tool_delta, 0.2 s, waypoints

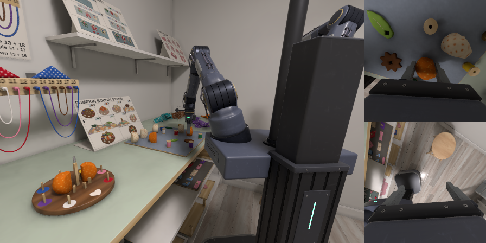R 674 6 1064, 0 100 0, 99 0 11, 110. L 55 330 1118, 0 100 0, 12 0 99, 49. Base. Camera 378, 1 23 97, 100 -3 0

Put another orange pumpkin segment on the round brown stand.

R500500500500500500500 L501498497499500500490 B500500500
